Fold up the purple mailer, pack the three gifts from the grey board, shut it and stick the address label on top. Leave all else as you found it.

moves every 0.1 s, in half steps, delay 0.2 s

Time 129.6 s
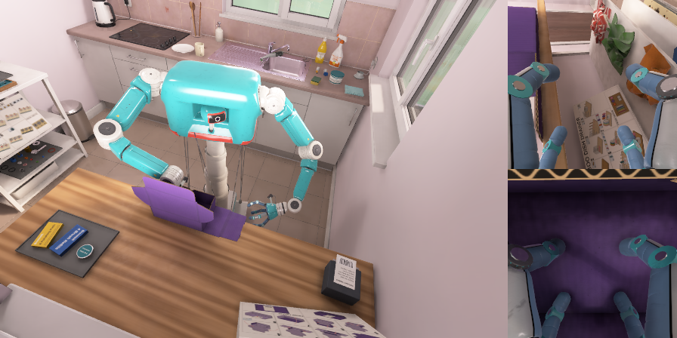C546 R440740414501600500548499412073t500457623i543500623m500543623r456500623e376662440 L525759421406531488513567573087t500550623i550500623m500450623r451500623e592700485

L496498499
R499518501i503500501r501500500 L479498493
R499524501 L462498487
L458496482e486504480
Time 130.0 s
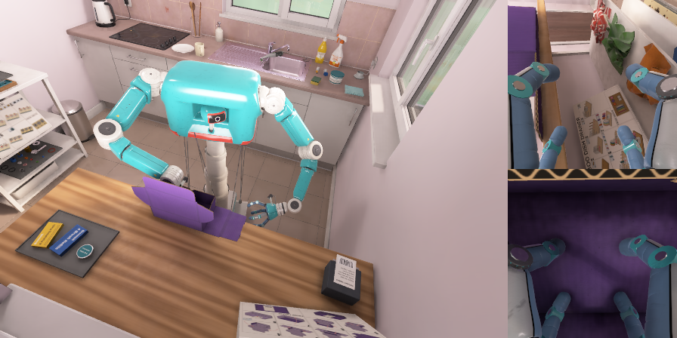C546 R440740414501600500548499412073t500457623i543500623m500543623r456500623e376662440 L525759421406531488513567573087t500550623i550500623m500450623r451500623e592700484

R499524501 L462490481
L478472488501500496500
Ri503500502 L493456496502502493500
Rm500503501 L503448497502504493500
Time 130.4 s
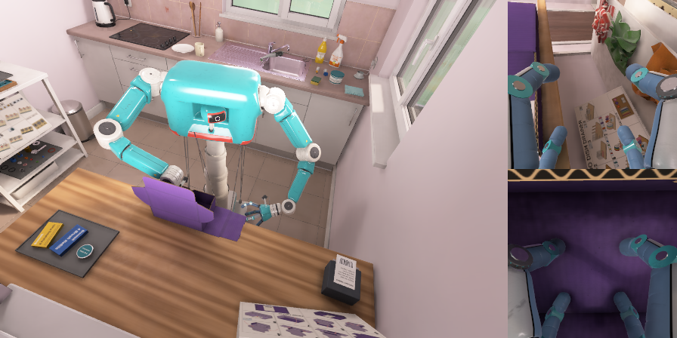C546 R440740414502600499548498412073t500457623i543500623m500543623r456500623e376662441 L516758418406531488512567573087t500550623i550500623m500450623r451500623e589702481

Ri504500502 L501448496502504493500
L499448496500504492500m500499500
L494448497500506489500e529450478
L490448498502508487500
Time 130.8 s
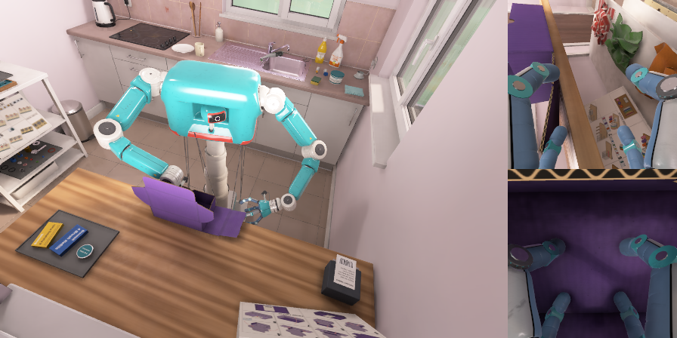C546 R440740414502600499548498412073t500457623i543500623m500543623r456500623e376662441 L515747418407536490518566573087t500550623i550500623m500450623r451500623e595695479

L487448498502508484500
Rr502500501 L484450498500510483500
Ri505500502 L483450494500514480500
Rm500504501 L480452491499518476500
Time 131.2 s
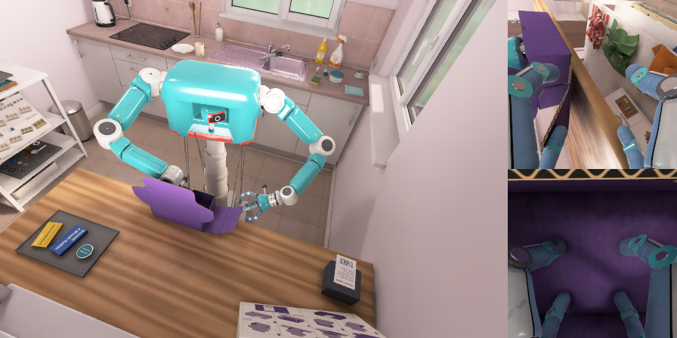C546 R440740414502600499548498412073t500457623i543500623m500543623r456500623e376662441 L513735418412547495530562572087t500550623i550500623m500451623r451500623e601680471

L476454487499522473500m500498501
L473462478499522476500
L469466471499522482500
Rr502500501 L467472468499522487500m500498500
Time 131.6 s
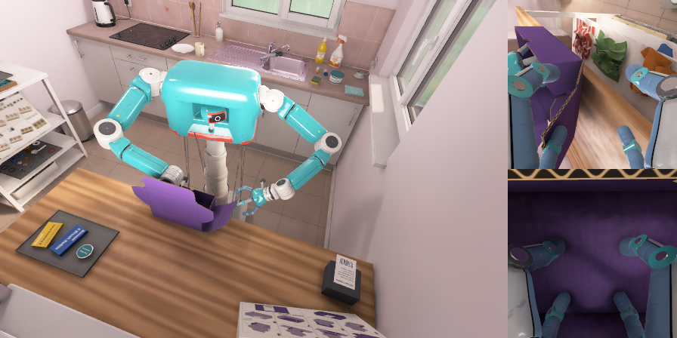C546 R440740414502600499548499412073t500457623i543500623m500543623r456500623e376662441 L509726417421561505548557567087t500550623i550500623m500450623r451500623e600672462

Ri506500502 L467476466499522490500e456488443
L464480465499518493500
L461484465499514496500m500498499
L461486468499514499500
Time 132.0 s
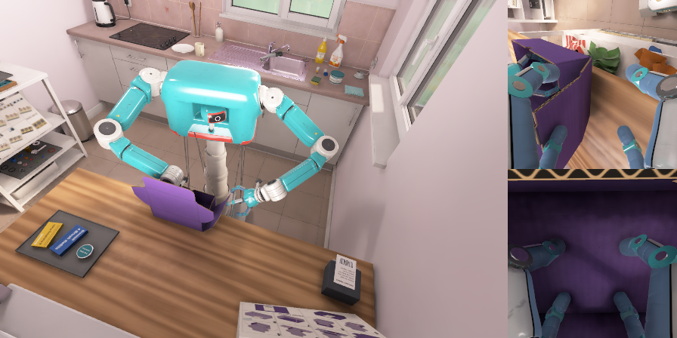C546 R440740414502600499548499412073t500457623i543500623m500543623r456500623e376662440 L502720410431570518565551556087t500550623i550500623m500450624r451500623e590667446

Rm500505501 L459486470500512500500
L457488472
Ri507500502 L452492479500498500500
L451496489499494499500
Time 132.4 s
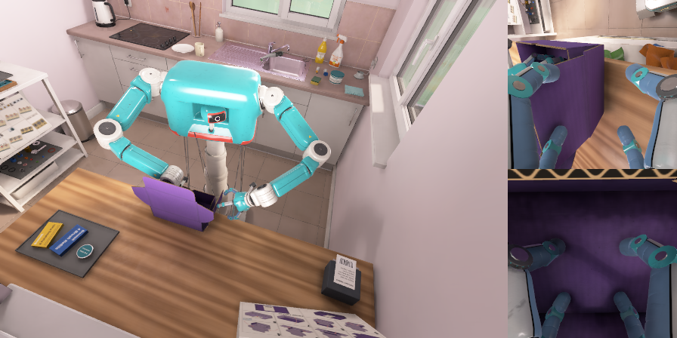C546 R440740414502600499548499412073t500457623i543500623m500543623r456500623e376662440 L494717404433570524571550550087t500550623i550500623m500450623r451500623e582668440

L452498496499492499500
L452500505500492500500m500498500
L455502508500494500500e478502488
L472502505e486498491
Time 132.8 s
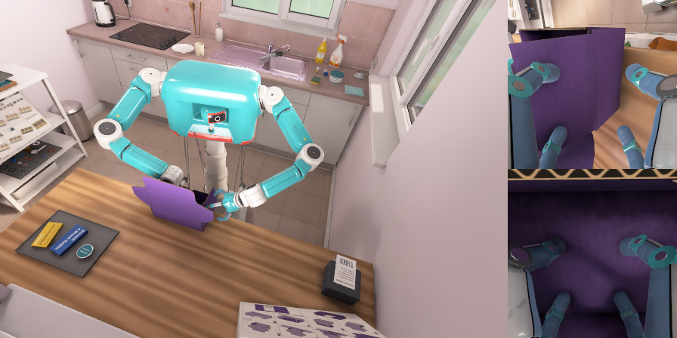C546 R440740414502600499548499412073t500457623i543500623m500543623r456500623e376662440 L483716402433571521569550552087t500550623i550500623m500450623r451500623e575669436

Ri508500502 L490500501e497496497
Li501500500
Rm500506501
L497502500
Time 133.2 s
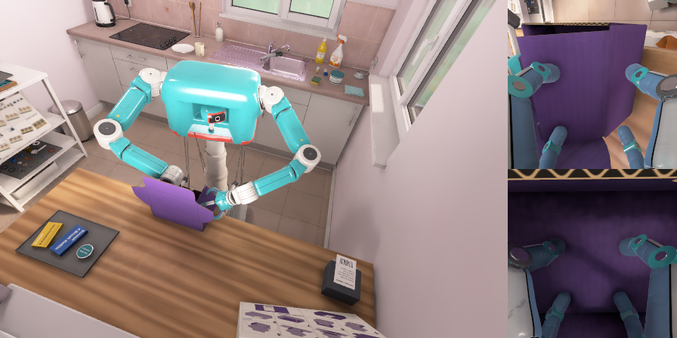C546 R440740414502600499548499412073t500457623i543500623m500543623r456500623e376662440 L477716403432571519568550553087t500550623i549500623m500450623r451500623e572669434

L486512503496500499500
Ri509500502 L474524505490500496500t500499501i499500500m500501501r501500500
Rm500506500 L474524505486500488500t500499500i499500500m500502500r500500499
L479520504485498481500t500498500i497500500m500504500r502500500
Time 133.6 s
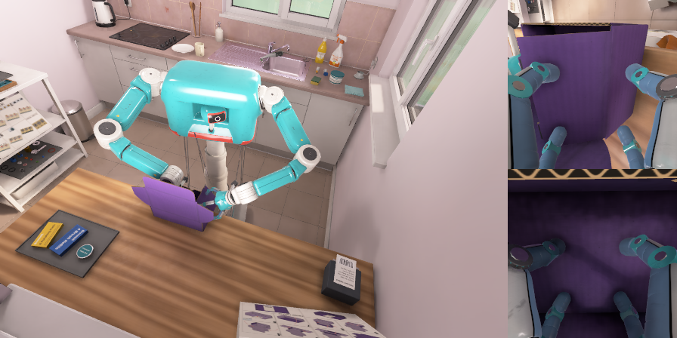C546 R440740414502600500548499412073t500457623i543500623m500543623r456500623e376662440 L476717404432571518568551553088t500550623i550500623m500449623r451500623e571669434

L484514504486498474500t500496500i494500500m500506500r506500500
Ri509500501 L489510503486498469500t500491499i486500499m500512499r513500499
L493508498486496466500t500486499i480500498m500519498r519500498
Rm500502500 L494506500488496467500t500494499i488500499m500509499r511500499
